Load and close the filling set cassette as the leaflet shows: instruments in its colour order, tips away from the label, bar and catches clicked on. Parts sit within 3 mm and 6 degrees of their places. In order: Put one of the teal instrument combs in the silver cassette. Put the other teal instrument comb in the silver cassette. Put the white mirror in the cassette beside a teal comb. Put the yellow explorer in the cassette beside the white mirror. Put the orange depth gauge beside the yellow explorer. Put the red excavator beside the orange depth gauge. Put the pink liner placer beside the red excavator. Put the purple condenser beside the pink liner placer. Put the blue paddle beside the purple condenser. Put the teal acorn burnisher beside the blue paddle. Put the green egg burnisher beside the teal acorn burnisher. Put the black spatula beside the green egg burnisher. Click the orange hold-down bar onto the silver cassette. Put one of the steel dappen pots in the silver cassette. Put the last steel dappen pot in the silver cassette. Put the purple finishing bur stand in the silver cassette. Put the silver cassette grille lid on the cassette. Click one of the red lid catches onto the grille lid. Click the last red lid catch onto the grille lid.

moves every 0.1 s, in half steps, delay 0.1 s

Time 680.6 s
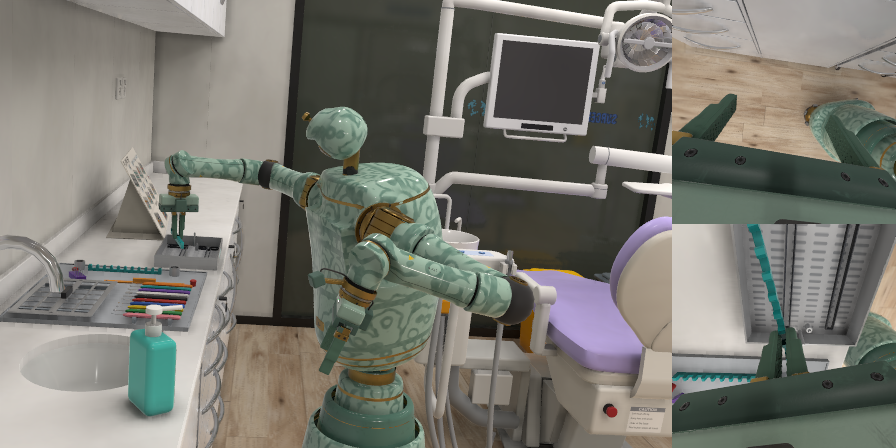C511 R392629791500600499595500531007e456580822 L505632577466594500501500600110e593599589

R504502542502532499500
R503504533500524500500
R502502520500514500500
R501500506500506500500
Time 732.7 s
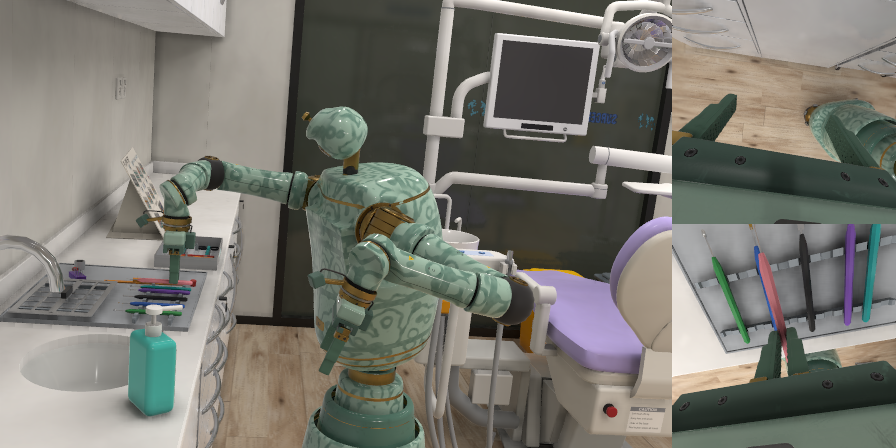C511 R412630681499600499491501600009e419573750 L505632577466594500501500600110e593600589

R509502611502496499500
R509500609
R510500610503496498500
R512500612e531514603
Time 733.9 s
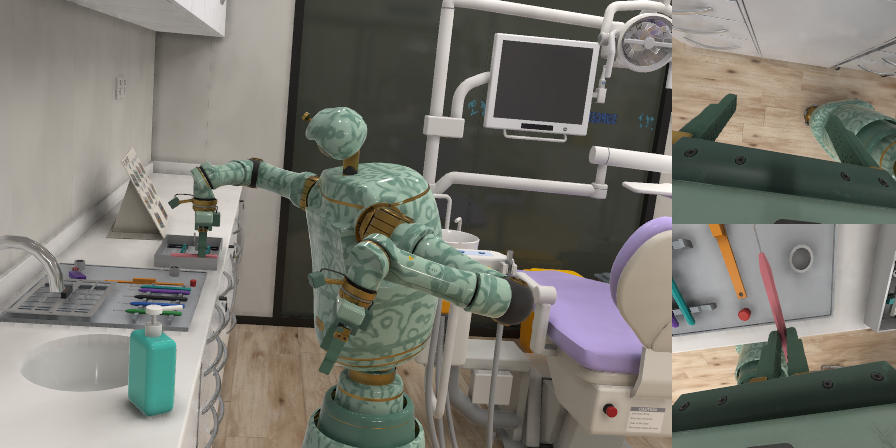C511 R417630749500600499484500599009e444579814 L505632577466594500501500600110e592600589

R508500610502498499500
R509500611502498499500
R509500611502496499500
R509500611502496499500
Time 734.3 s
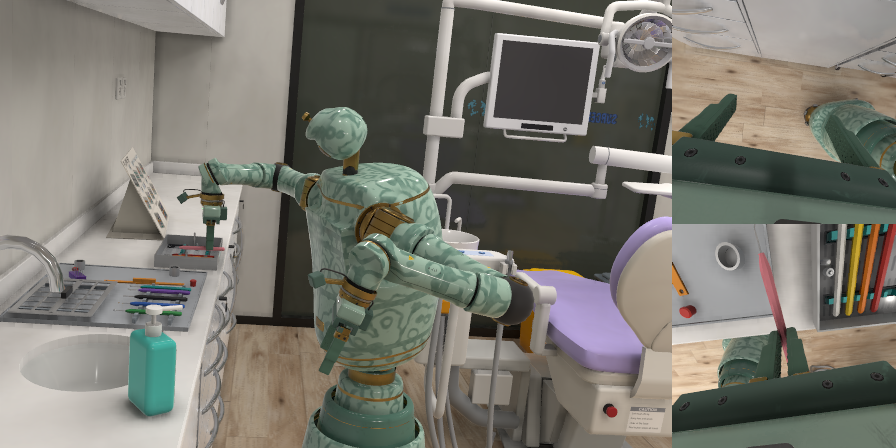C511 R419630772500600500482500598009e463582826 L505632577466594500501500600110e592600589

R508502607
R506502592500498500500e562516518
R506500571500498500500
R503500540
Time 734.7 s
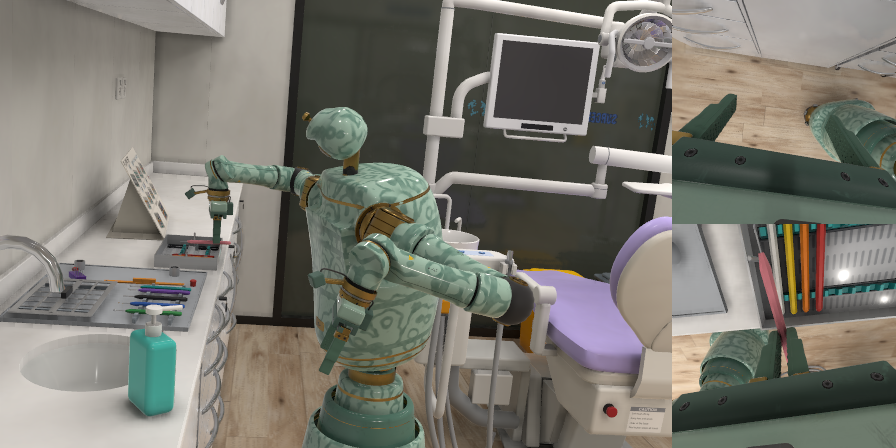C511 R420631793500600499480501598009e479585832 L505632577466594500501500600110e592600589

hold
hold
hold
hold
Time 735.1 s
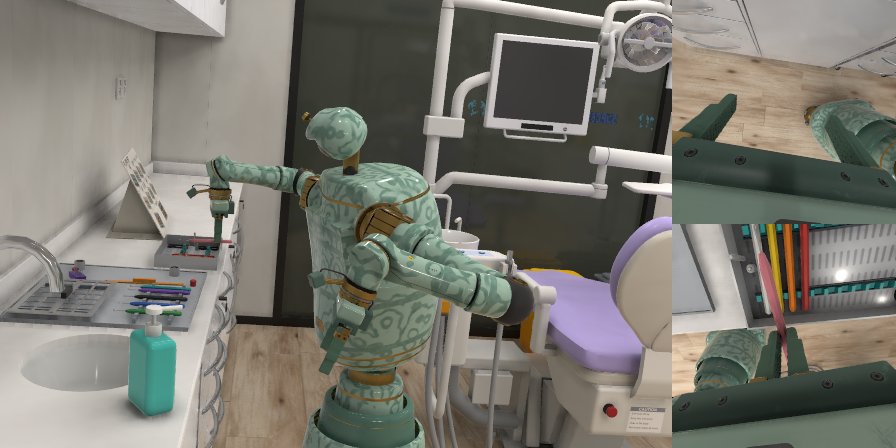C511 R421631796500600500480500598009e482586833 L505632577466594500501500600110e592600589

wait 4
B502500499
B507499496
B513497491
B519496486
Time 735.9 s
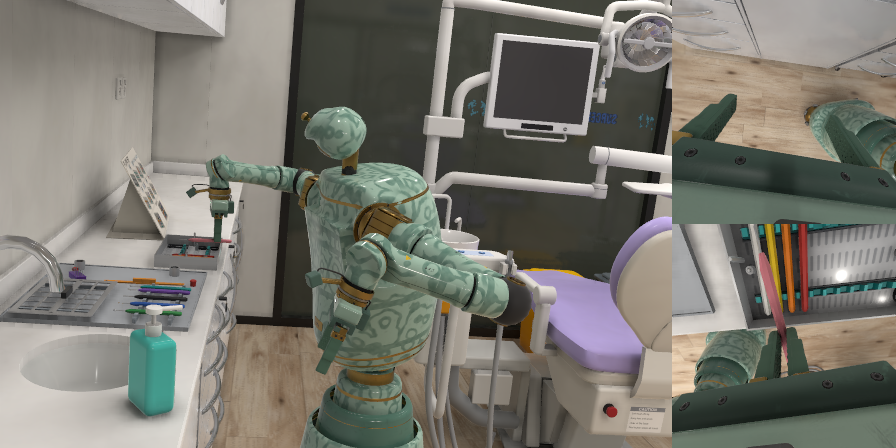C511 R420630796500600500480500598009e482586833 L502632577466594500502500600110e591600588

B524495482
B528494480
B531494479
B531494478
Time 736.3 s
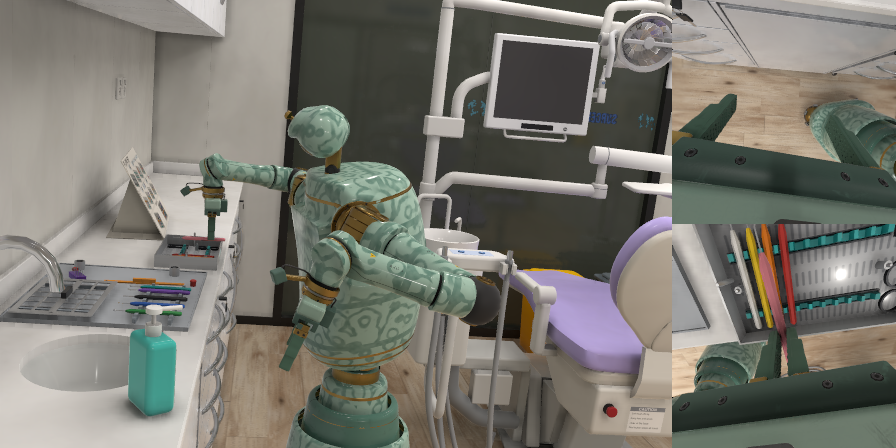C511 R414631801500600500486500599009e478586834 L485632577466594502507500600110e575600585

B529494479
B526495482
R503498501 B521496485
B514497490
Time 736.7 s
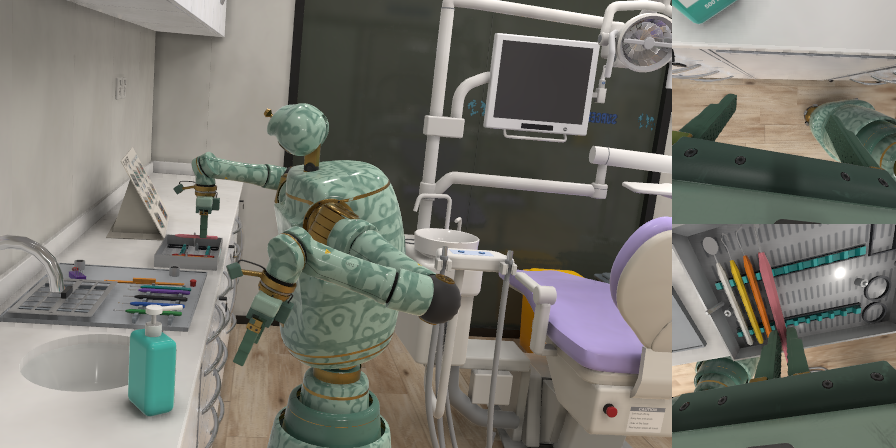C511 R407631807500600500491500600009e474586836 L465632579466594504513500599110e556600581

B507498495
hold
hold
hold
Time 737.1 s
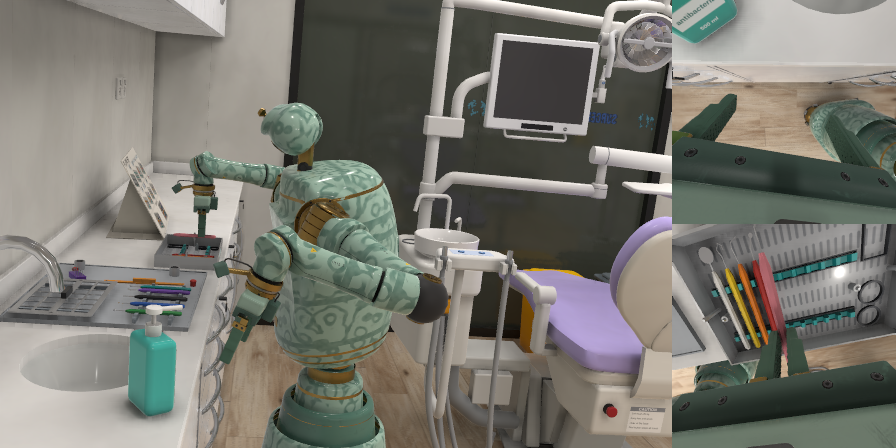C511 R406631808500600500493500600009e472586837 L461632580466594504514500599110e549600581

hold
hold
hold
R500522500
R500544500
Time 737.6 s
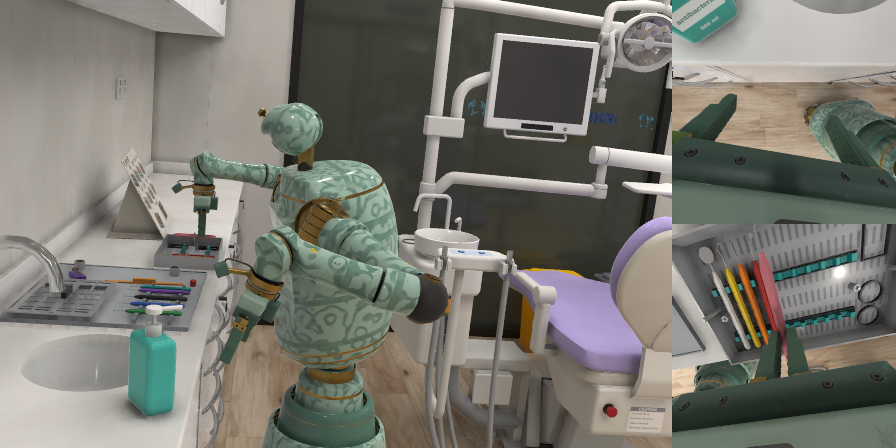C511 R406631808500600500493500600009e472586837 L461632580466594504514500599110e550600581

R501554502501500502500
R502550499
R502538499
R502526499
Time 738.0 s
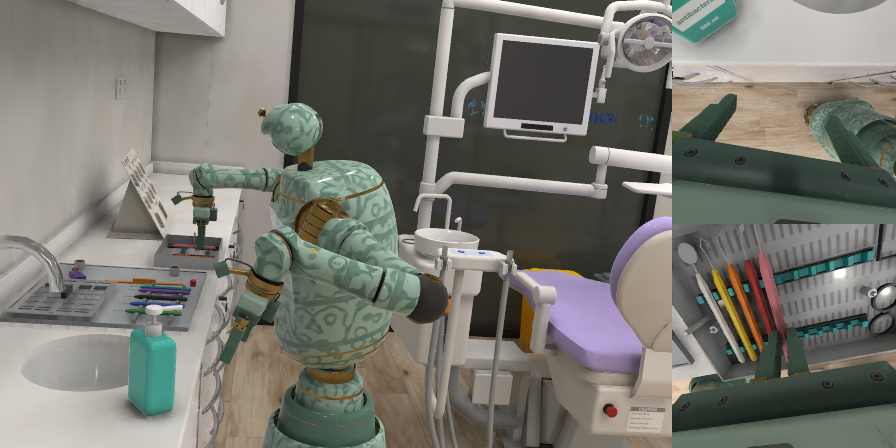C511 R406641808500600500493500600009e473586837 L461632580466594504514500599110e550600581

R501514502
R501504502500500500510
R500500500500500500504
hold
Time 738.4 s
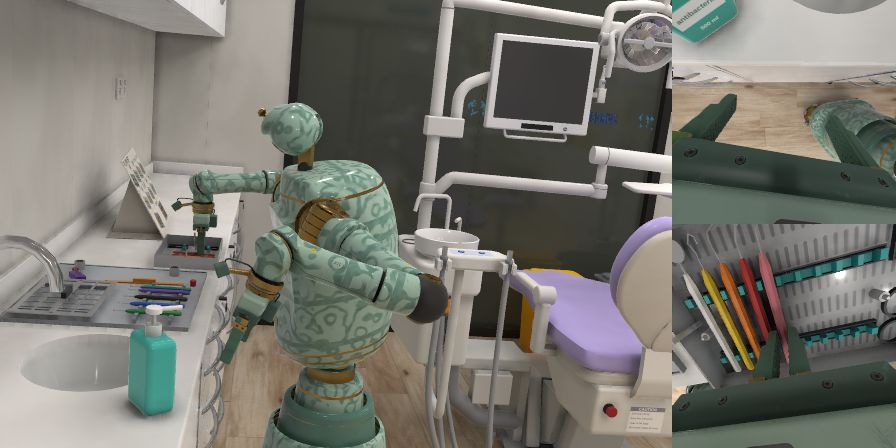C511 R406644808500600500492500600019e473587837 L461632580466594504514500599110e550600581

hold
R500494500
R501464497e500504500
R500434488
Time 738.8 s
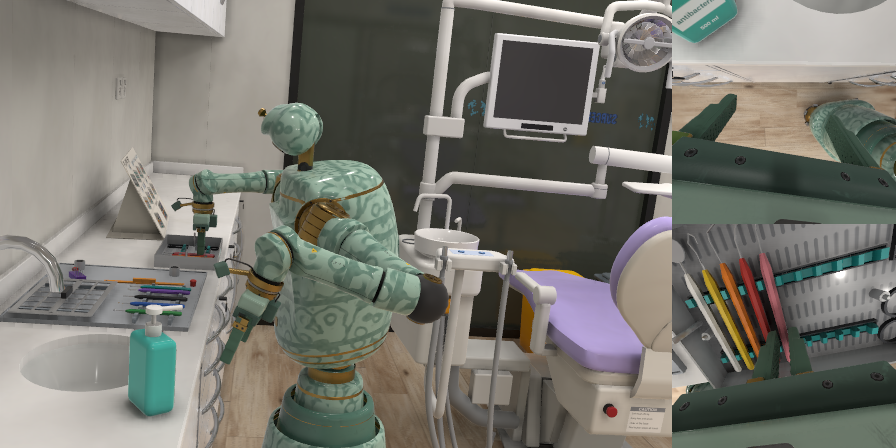C511 R406644808500600500492500600013e473586837 L461632580466594504514500599110e550600581

R501432460
R502448426
R501474404
R501490392500500500506
